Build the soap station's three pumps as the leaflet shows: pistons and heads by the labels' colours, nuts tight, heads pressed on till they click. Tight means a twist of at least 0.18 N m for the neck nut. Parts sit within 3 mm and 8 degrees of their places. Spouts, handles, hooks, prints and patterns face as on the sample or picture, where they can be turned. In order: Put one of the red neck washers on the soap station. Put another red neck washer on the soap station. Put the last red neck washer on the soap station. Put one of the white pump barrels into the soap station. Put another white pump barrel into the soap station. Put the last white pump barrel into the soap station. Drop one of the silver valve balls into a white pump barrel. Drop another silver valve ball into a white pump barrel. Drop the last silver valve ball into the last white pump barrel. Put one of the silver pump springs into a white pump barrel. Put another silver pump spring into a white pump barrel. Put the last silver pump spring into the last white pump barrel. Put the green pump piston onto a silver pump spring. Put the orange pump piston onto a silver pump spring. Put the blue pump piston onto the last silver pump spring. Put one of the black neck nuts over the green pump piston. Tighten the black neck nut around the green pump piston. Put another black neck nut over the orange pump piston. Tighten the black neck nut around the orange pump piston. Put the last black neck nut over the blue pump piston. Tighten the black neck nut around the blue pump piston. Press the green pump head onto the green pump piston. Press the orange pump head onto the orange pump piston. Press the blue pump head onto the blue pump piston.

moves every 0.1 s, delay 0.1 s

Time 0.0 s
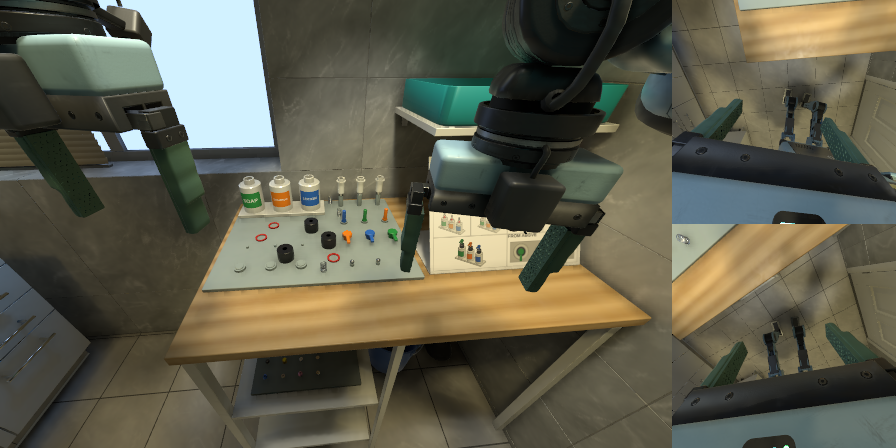C535 R530545295500600501597500477110e597506259 L450529296500600500598500478110e383486260 E513534

hold
B501501503
B504502510
B509505520
B513508530
B517511539
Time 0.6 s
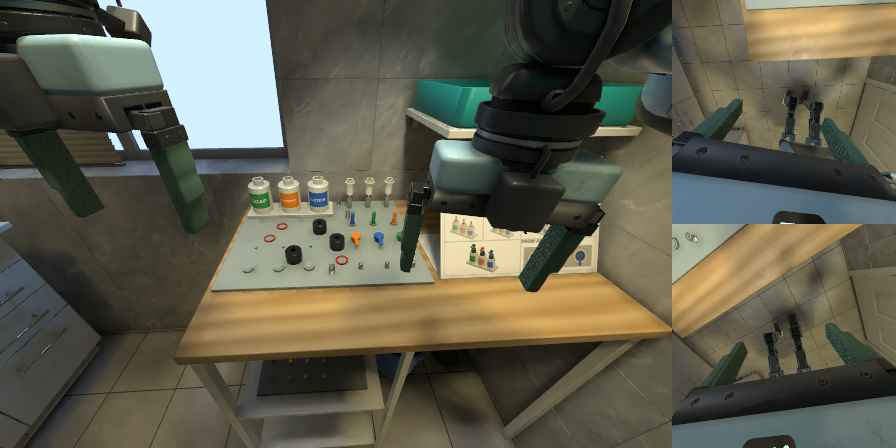C535 R530545295500600501597500477110e596506259 L450529296500600500598500478110e383486261 E513534

B521513548
B524515556
B526517563
B528518568
B530520573
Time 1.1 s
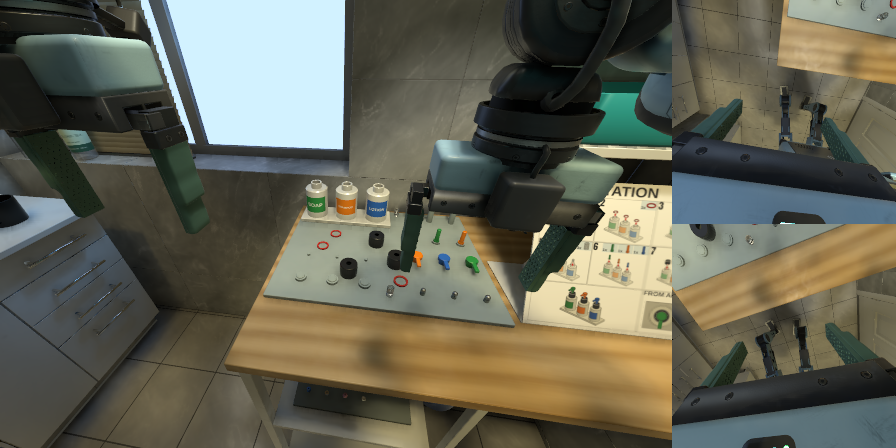C535 R530545295500600501597500477110e599506254 L450529296500600500598500478110e385486261 E513534

B532521577
B533522579
B533522579
B533522579
B532522578
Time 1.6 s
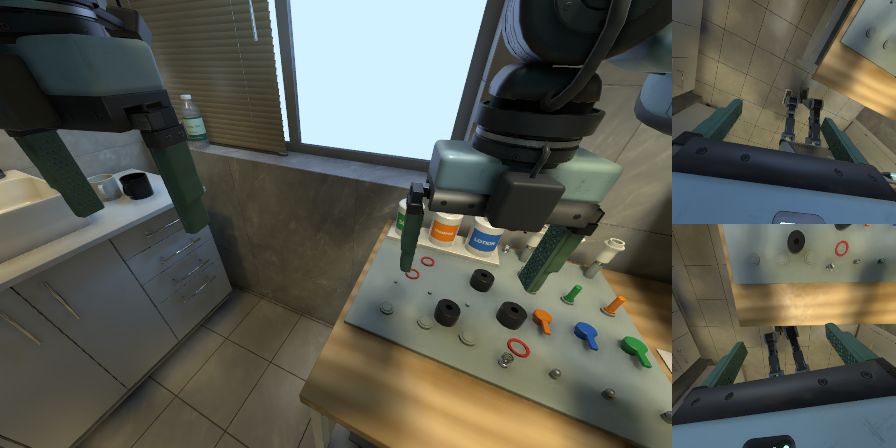C535 R530545295500600501597500477110e599506253 L450529296500600500598500478110e386486261 E513534

B531521575
B529519570
B527518565
B525516559
B522514552
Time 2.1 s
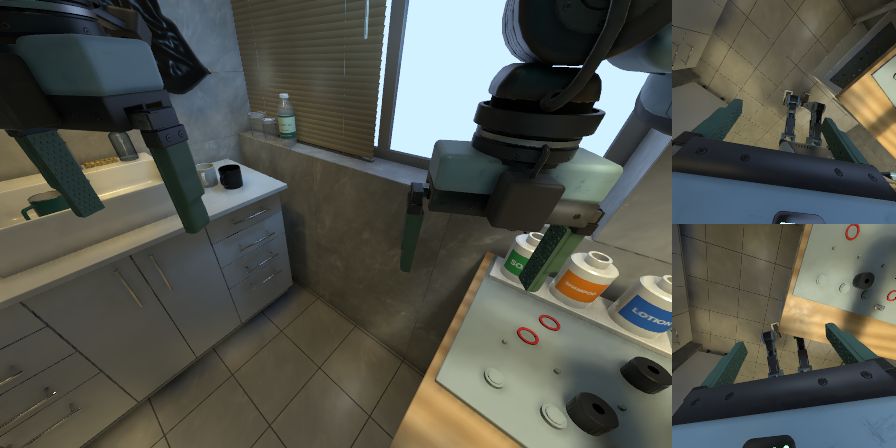C535 R530545295500600500597500477110e596506259 L450529296500600500598500478110e383486260 E513534

B518511543
B515509534
B511506525
B506504515
hold
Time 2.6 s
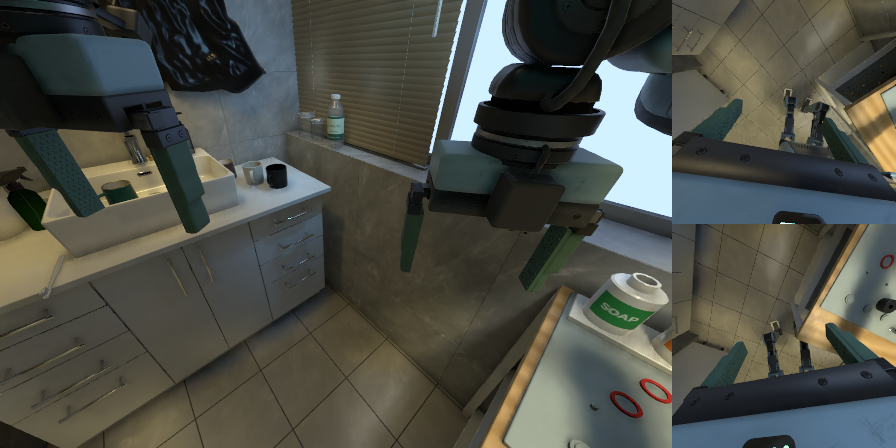C535 R530545294500600500597500477110e597506257 L450529296500600500598500478110e384486260 E513534

hold
hold
hold
hold
hold
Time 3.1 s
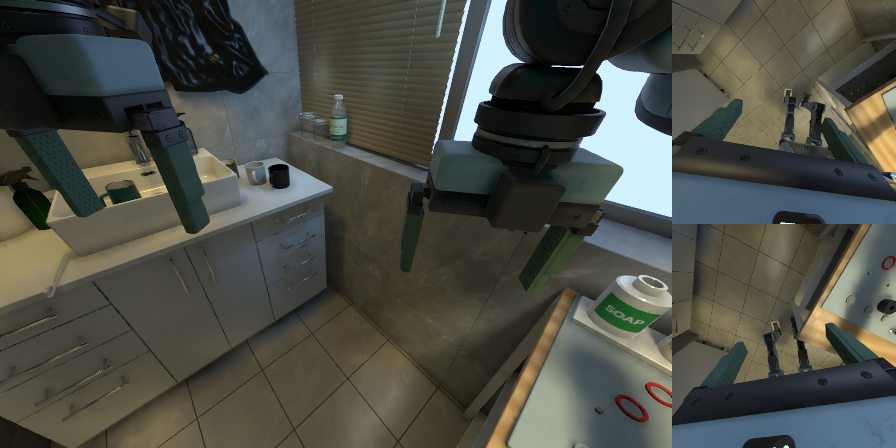C535 R530545295500600501597500477110e597506259 L450529296500600500598500478110e383486260 E513534

hold
hold
E490500
E466502
E432503
E400505
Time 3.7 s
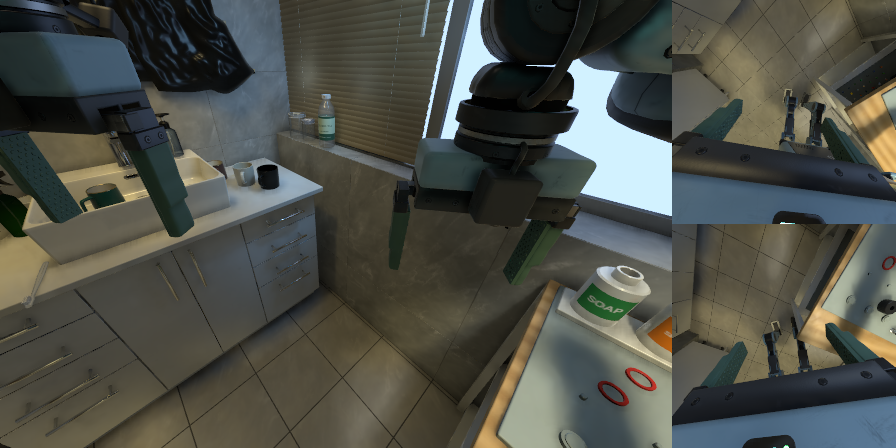C535 R525545297500600501599500485110e594506266 L445529293500600500599500486110e381486251 E508534

E380506
E376506
E389505
E418504
hold
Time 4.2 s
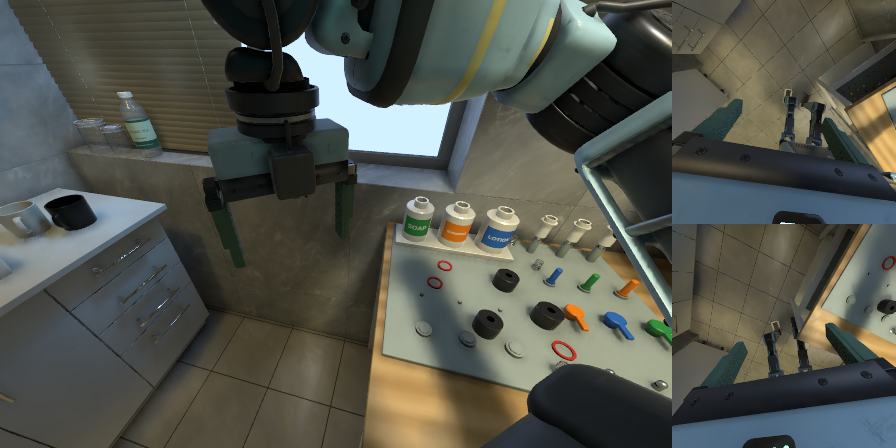C537 R480544302500600501590500544110e554505316 L417528252500600500589500545110e388485182 E473536

hold
hold
hold
hold
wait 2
R502494502500501500500
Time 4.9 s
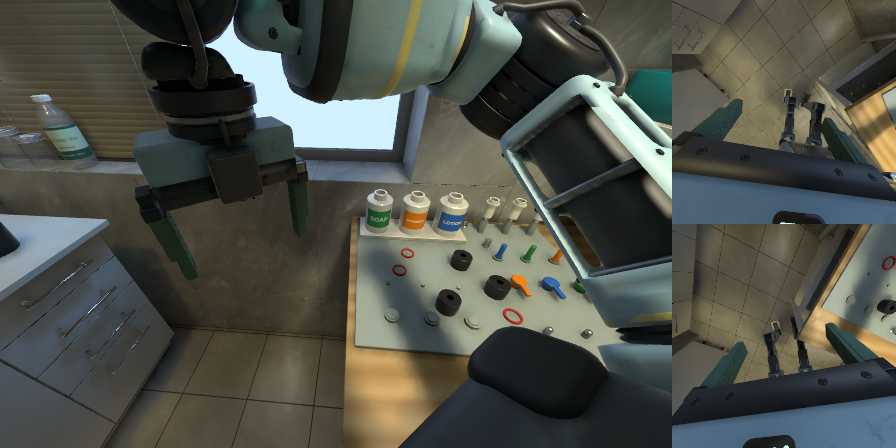C537 R472544299500600501584500554110e544505322 L415528243500600500584500555110e394485170 E467536

R506491505500503500460
R515501512500508500460
R523516519500513500460
R530526524500516500460
R533530527500517500470e539516508
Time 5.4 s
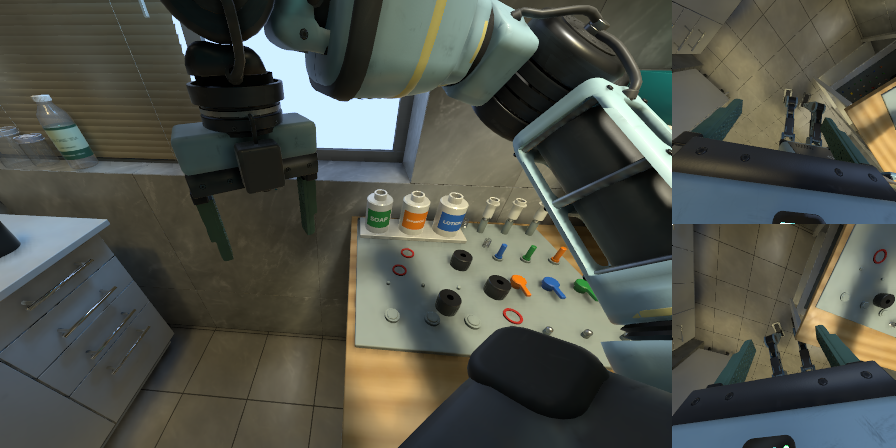C537 R478545304500600501590500544078e551507324 L415528243500600500584500555110e394485170 E467536

R534531527500518500500e540517506
R534530527500518500500e539519504
R534531527500518500500e538521502
R533531527500518499500e536521500
R533531528500518499500e535521498
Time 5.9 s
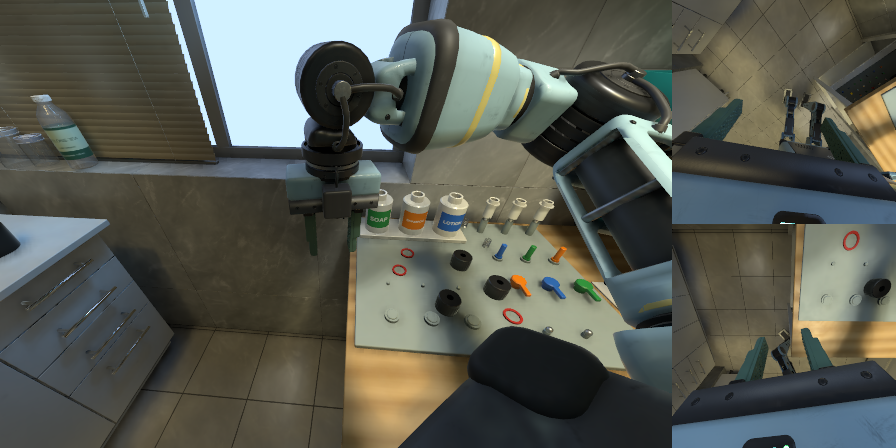C537 R497562319499600501599501511048e573517327 L415528243500600500584500555110e394485170 E467536

R534531528500518500500e535520495
R534531527500518500500
R534531527500518500500
R533531528500518500500
R533530527500518500500
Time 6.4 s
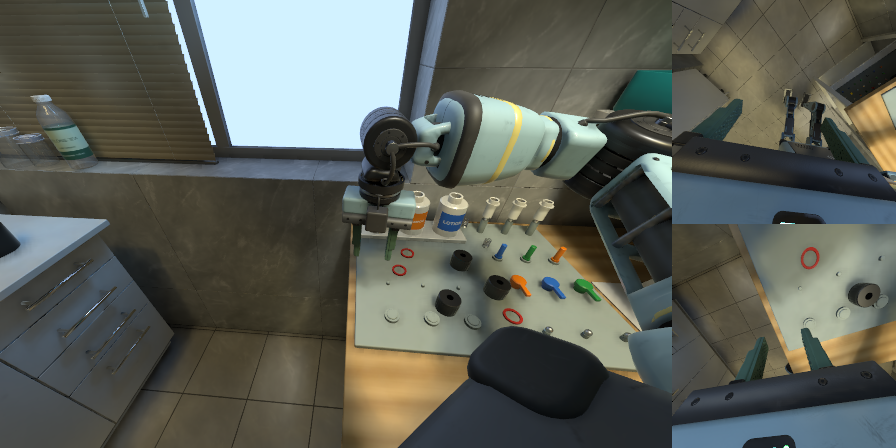C537 R515580334500600500597500476048e591529324 L415528243500600500584500555110e394485170 E467536

R533530527500518500500
R532529526501517500500
R526524521501514499500e513507492
R518517515500510499500
R510509510500506500500
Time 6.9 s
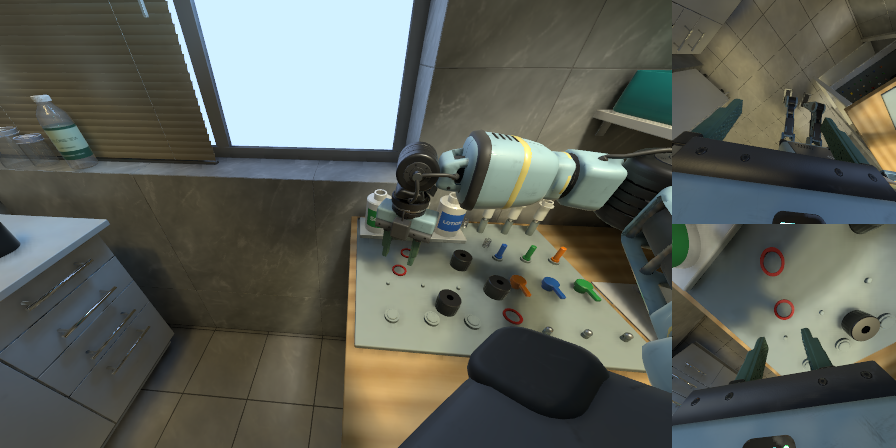C537 R531594347500600500586500449048e603537319 L415528243500600500584500555110e394485170 E467536

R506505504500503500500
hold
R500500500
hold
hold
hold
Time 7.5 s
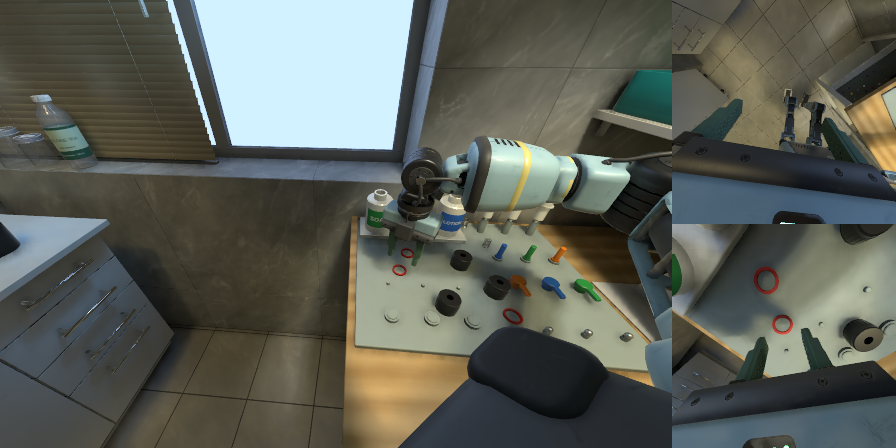C537 R535598351500600500582500442048e605538318 L415528243500600500584500555110e394485170 E467536

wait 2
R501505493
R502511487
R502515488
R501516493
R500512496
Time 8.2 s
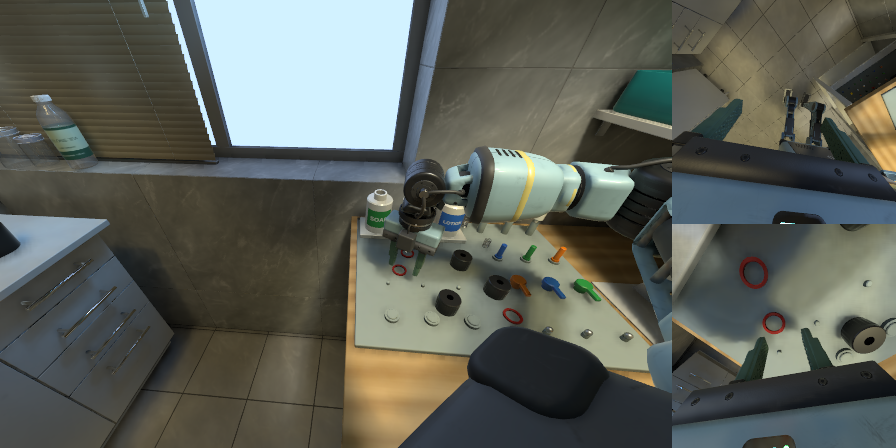C537 R536603347500600500582500442048e606540317 L415528243500600500584500555110e394485170 E467536

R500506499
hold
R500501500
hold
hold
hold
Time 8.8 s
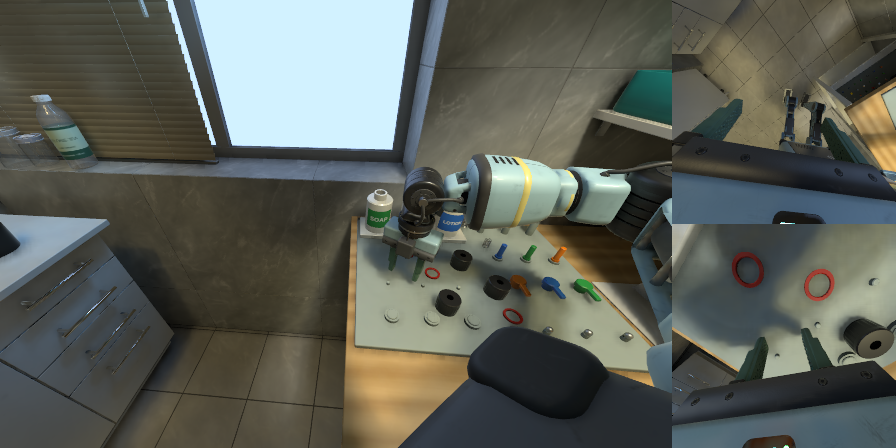C537 R536606346500600500582500442048e606540317 L415528243500600500584500555110e394485170 E467536

R501492500
R502483500
R506477501
R511476501
R515485502
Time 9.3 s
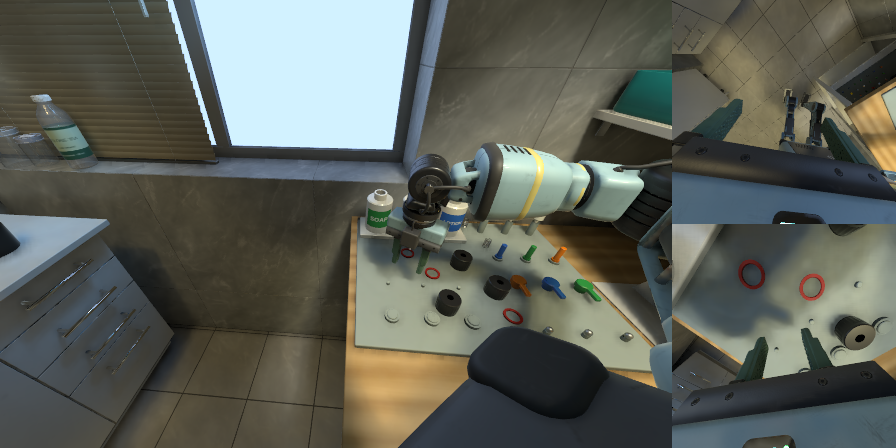C537 R538598346500600500582500442048e608540316 L415528243500600500584500555110e394485170 E467536

R518496502
R524503503
R529506503
R526505503501500500500
R520504502
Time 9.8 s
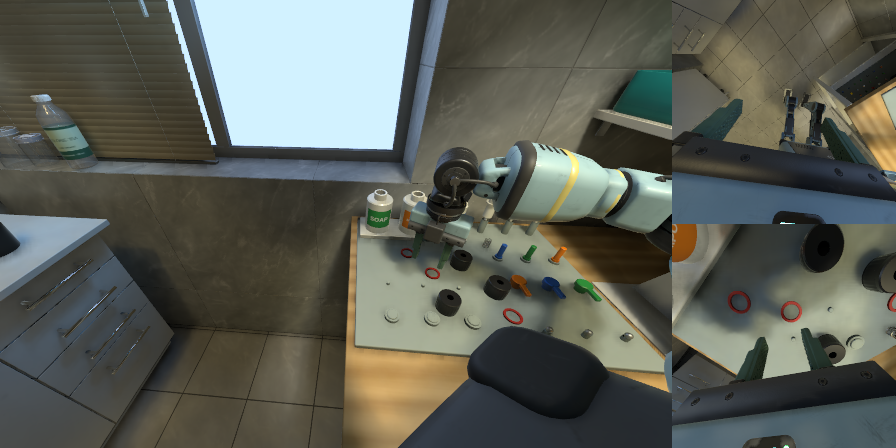C537 R550597347500600500582500442048e616542309 L415528243500600500584500555110e394485170 E467536

R512502501
R506501501
hold
hold
hold
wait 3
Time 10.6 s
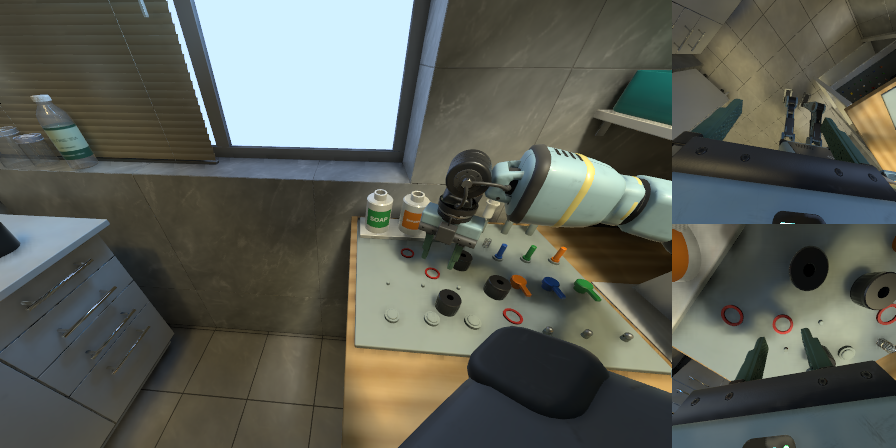C537 R555598348500600501582500442048e619543305 L415528243500600500584500555110e394485170 E467536

hold
R501506493
R502512487499501500500
R502515488
R501516493
R501512496
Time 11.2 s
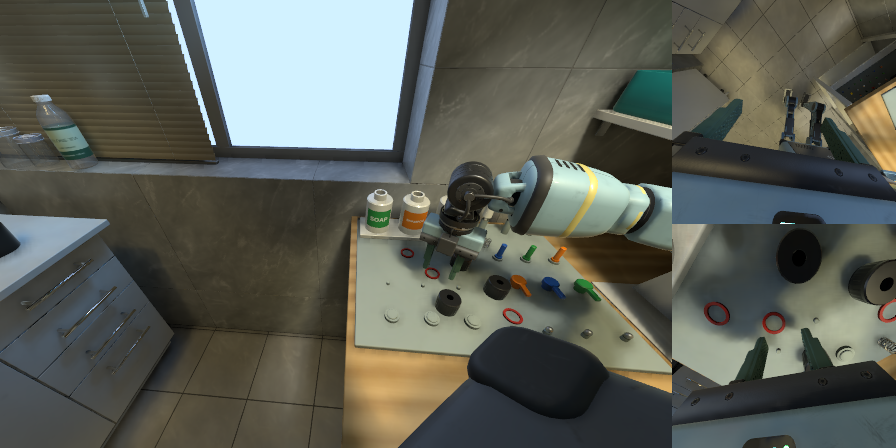C537 R556602344500600500581500441048e621544304 L415528243500600500584500555110e394485170 E467536

R500507499
hold
hold
hold
R500500500500500500496
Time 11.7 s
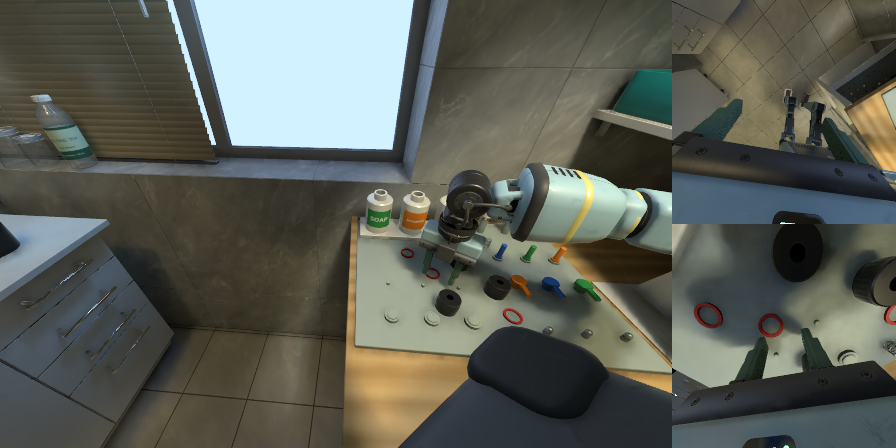C537 R556606343500600500581500441048e621545303 L415528243500600500584500555110e394485170 E467536

hold
R500500500500500500496
hold
R500500500500500500496
hold
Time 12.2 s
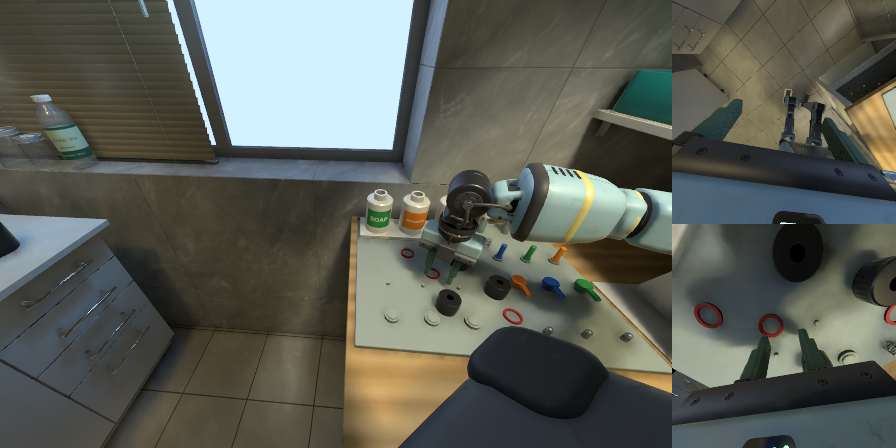C537 R556606343500600500581500441040e621545303 L415528243500600500584500555110e394485170 E467536

R500500500500500500496
hold
R500500500500500500496
hold
R500500500500500500496
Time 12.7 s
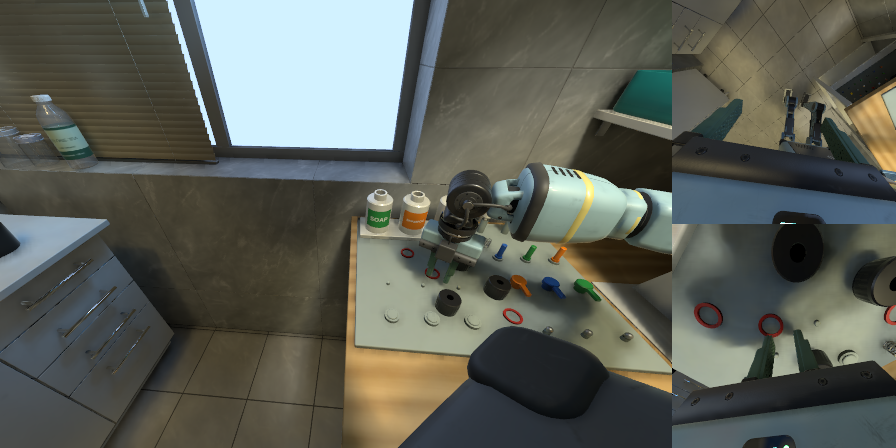C537 R556606343500600500581500441028e621545303 L415528243500600500584500555110e394485170 E467536

hold
R500500500500500500496
hold
R500500500500500500496
hold
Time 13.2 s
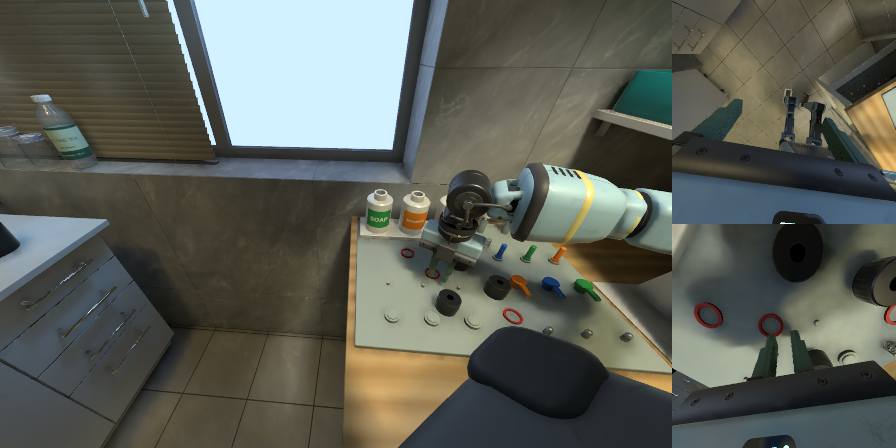C537 R556606343500600500581500441020e621545303 L415528243500600500584500555110e394485170 E467536

R500500500500500500496
hold
R500500500500500500497
hold
R500500500500500500497
